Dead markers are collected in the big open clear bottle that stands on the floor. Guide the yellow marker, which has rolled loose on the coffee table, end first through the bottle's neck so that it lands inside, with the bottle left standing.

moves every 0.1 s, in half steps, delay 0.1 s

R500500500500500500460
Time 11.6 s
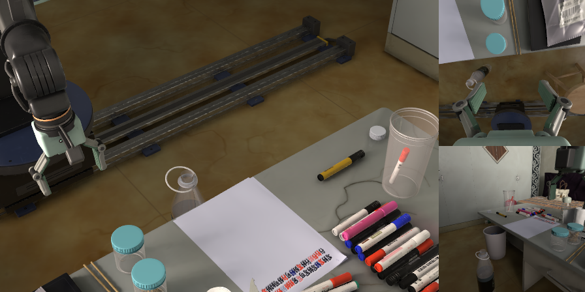C541 R434705467510599498415507447096e418648491

R504500501497498500460
R509500502493496496460
R519502506486492495460
R527502509478490491468
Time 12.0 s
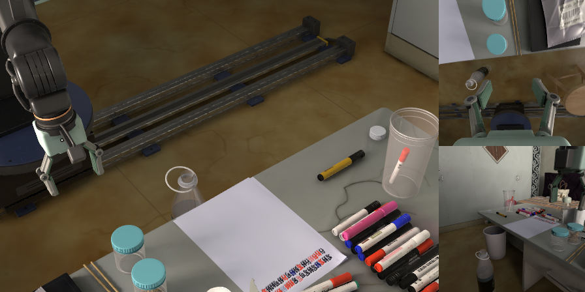C541 R435705468511599495416507446055e419648493

R540504512471484487500
R549504515465482482500
R557504517462478479500
R563504520461476478500
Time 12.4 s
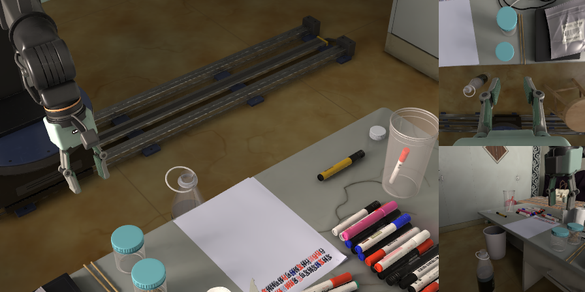C541 R443706470521596479422503437046e420650504

R567504521462474476500
R570506524464474475500
R575508525466474472500
R579508526468472470500
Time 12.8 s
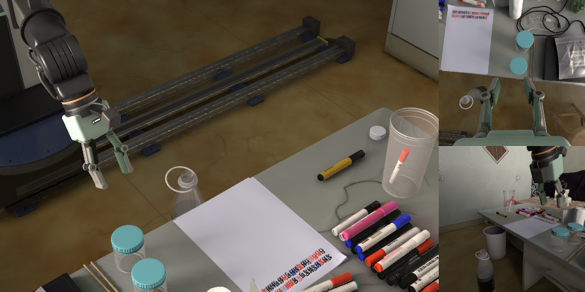C541 R454707473537586465432499426046e420656515

R585508529470470470500
R589510530472468471500
R595512533476466473500
R601514535479462473500
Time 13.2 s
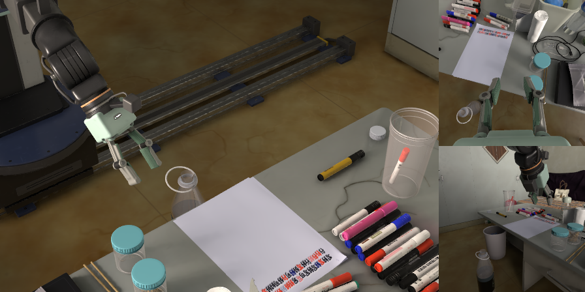C541 R468709478556572460446496416046e423663522

R605516539486460474500
R611520542489458476500
R617522544493456480500
R619526544497454486500
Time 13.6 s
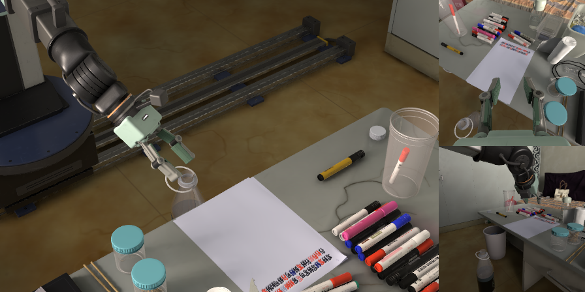C541 R486712484573561470465495406046e430671522

R621528546500452492500
R620530547501450496500
R617532547503450497500
R614534547503450500500
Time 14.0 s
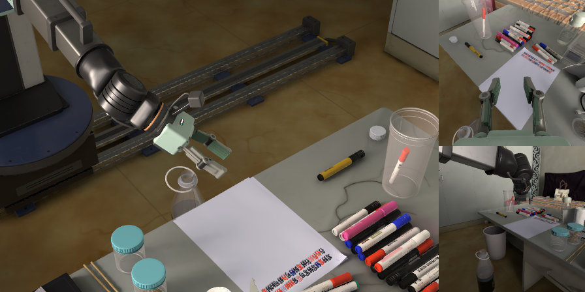C541 R505716492581559491491496400046e444677516

R612538546503450500500
R612540546503450500500
R610542546503450500500
R607544546503450500500
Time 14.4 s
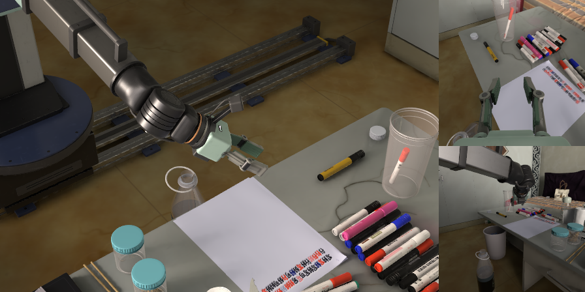C541 R523723499580559514519498402046e461683510

R602548545503450500500
R598552544503450500500
R591552540503454500500
R579548538503458500500
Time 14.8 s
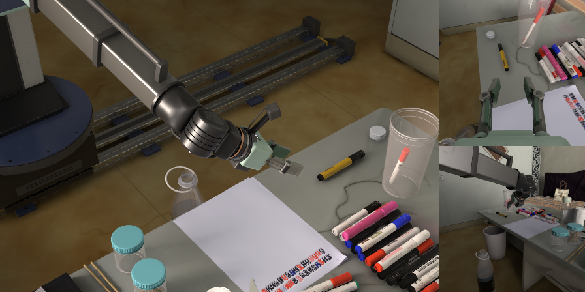C541 R539731507573558536545499411046e481691503

R564538528501466501500
R545528522501474501500
R526518513501482501500
R513510507
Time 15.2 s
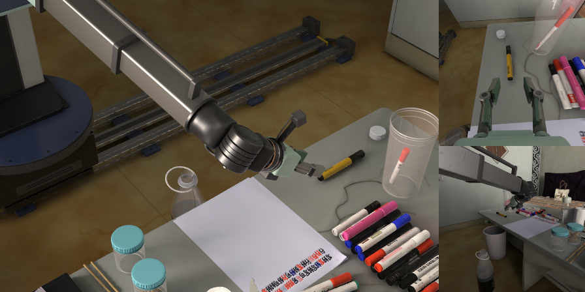C541 R548736511566558548559500419046e493696500

hold
hold
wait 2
R504504504
R510510512
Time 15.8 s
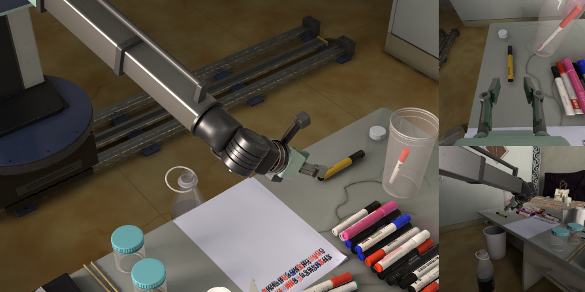C541 R549737511565558549560500420046e494697499

R522522523
R534532534
R546544542
R550552546
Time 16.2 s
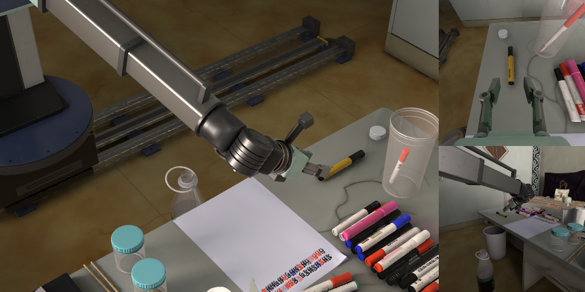C541 R552740515565558549560500420046e499701503

R547550540
R540544534
R528534523
R521526516
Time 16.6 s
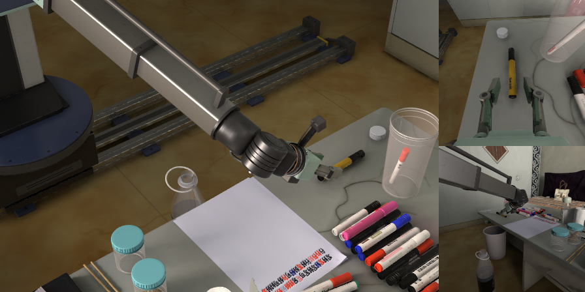C541 R560748521565558549560500420046e505707508

hold
hold
R501502501
hold
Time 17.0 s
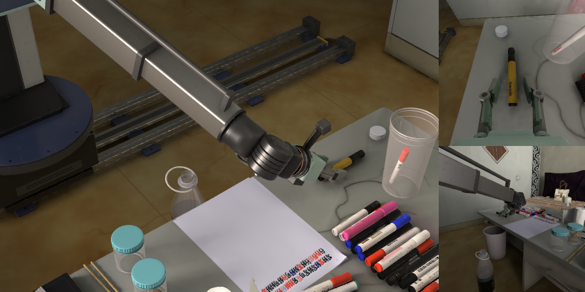C541 R562750523565558549560500420046e506709509

hold
R500500500497500500460
R500500500497500500460
R500500500500500500460
R500500500500500500463
hold
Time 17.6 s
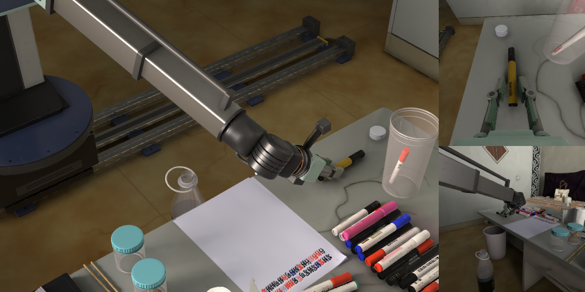C541 R562750523565559549560500420015e506709509

hold
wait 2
R500486500
R497470500499500499500
R492448500490498493500
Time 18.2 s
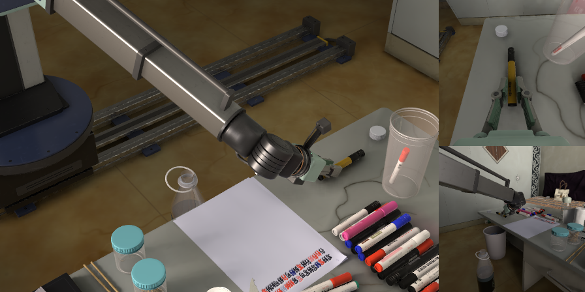C541 R562749523565559549560499420015e506707510

R485434502478496485500
R476432505464492475500
R468434508452490470500
R459442512442488469500
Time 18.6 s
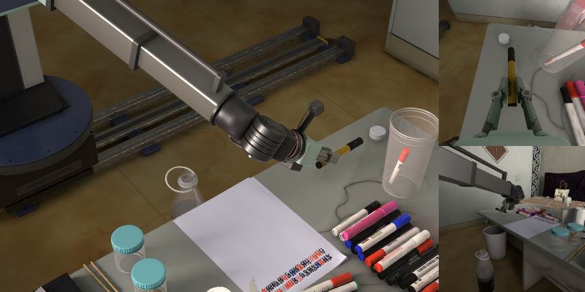C541 R558739523569559541562480424015e500698514

R450448514438488470500
R441456517434488472500
R434462518434488475500
R427468520433488479500
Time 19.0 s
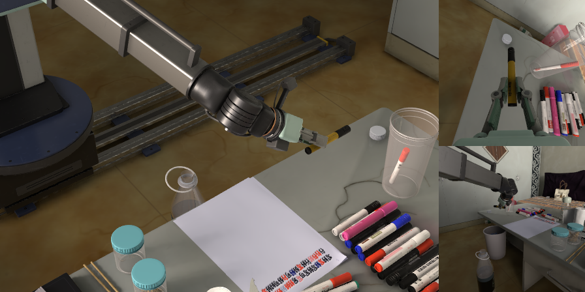C541 R550731526577559525561446442015e487690526

R422474520431488483500
R415480522432488489500
R410484524430488493500
R405488527429486500500
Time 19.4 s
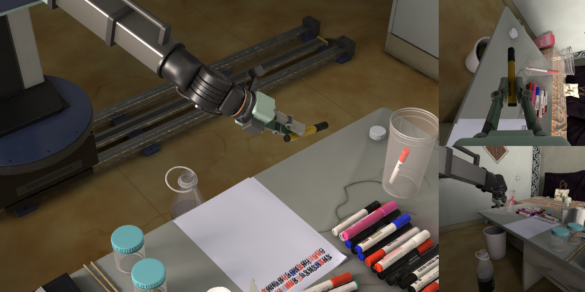C541 R537727529580559508558424471015e472686539

R404492528429486506500
R401496528431484513500
R398500529433484520500
R395504529436484525500
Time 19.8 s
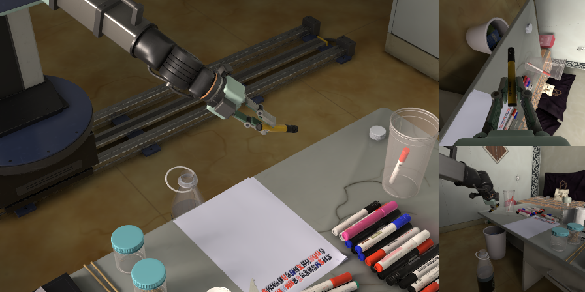C541 R521726534577563491563423507015e457683553

R395510529439482531500
R395514529443480535500
R397518530445478539500
R398522529448476542500
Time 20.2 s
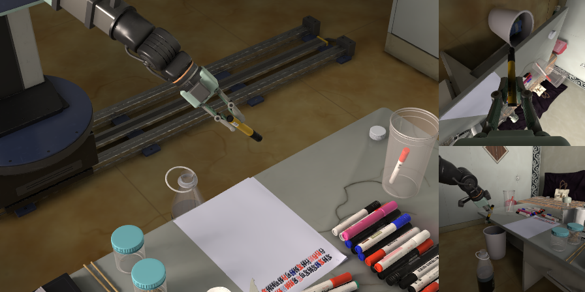C541 R504728538567570477573443537015e446680565

R399528527450474543500
R403534525452472546500
R412538525457470547500
R423542522462472544500
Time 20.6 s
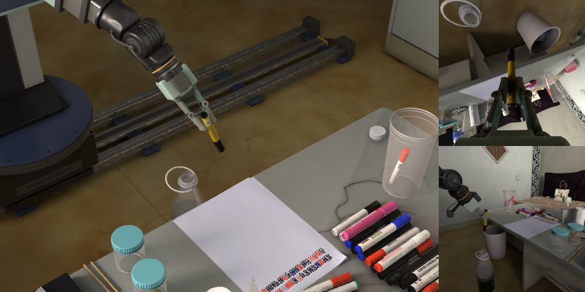C541 R488733543553577466576475560015e438680575

R436542517468474538500
R451542512477480528500
R466536510485488519500
R480526507
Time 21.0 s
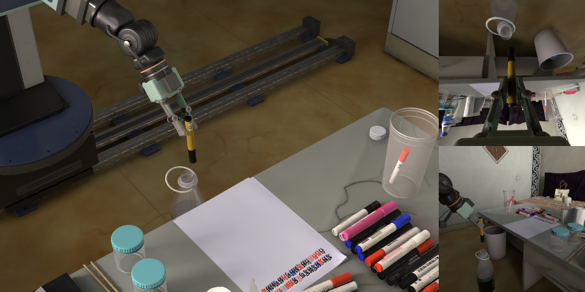C541 R479740545544580460570498572015e434684580

hold
hold
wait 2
R499504499
R497510500
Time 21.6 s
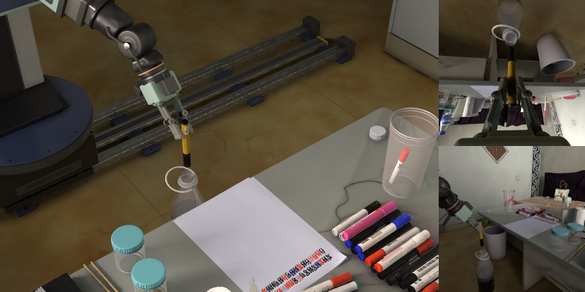C541 R478742546543581459569500572015e434685581

R497520500
R496532502
R497544500
R497552500
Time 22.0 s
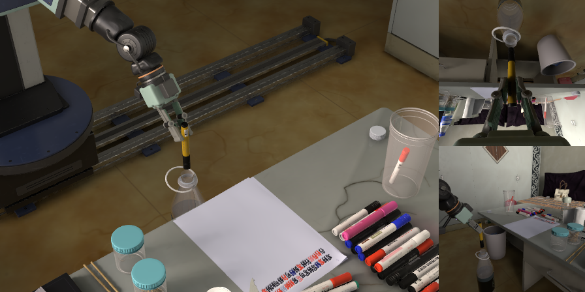C541 R477745546543581459570500572015e434689580

R500560500500498500500
R500562500
R500564500
R500562500500500500500
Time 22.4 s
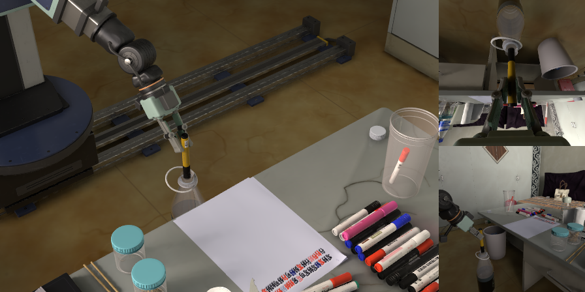C541 R477754546543581459569500572015e434697580

R499556501
R500548500
R500536500
R500526500
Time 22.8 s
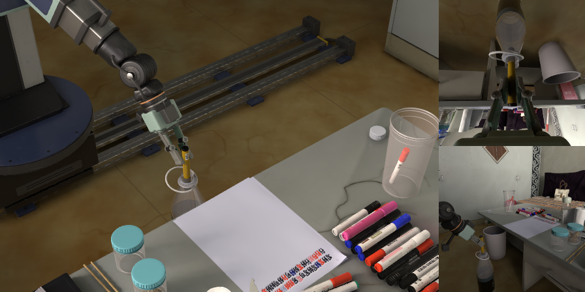C541 R477763546543580459569500572015e435704580

hold
hold
hold
R500502500
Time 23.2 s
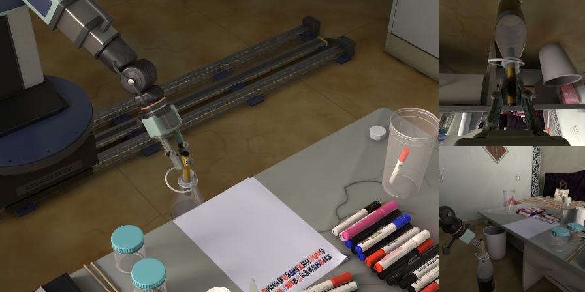C541 R477766546543581459569500572015e435706580

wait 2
R500500500500500500540
R500500500500500500540
R500500500500500500540
R500500500500500500540
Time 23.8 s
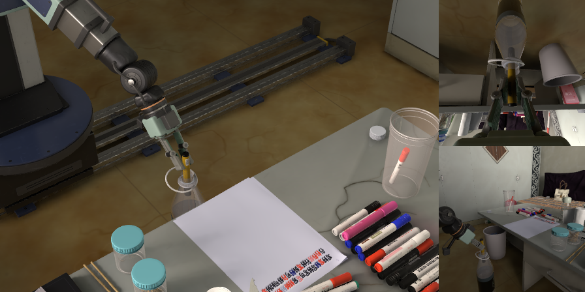C541 R477766546543581459569500572020e435706580

R500500500500500500529
hold
R500496500
R500488500
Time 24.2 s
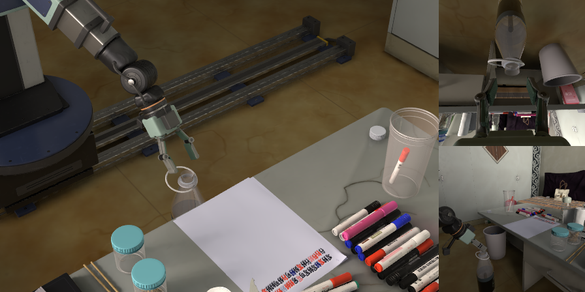C541 R477766546543581459569500572058e435706580

R500474500
R500456500
R500438500
R500422500
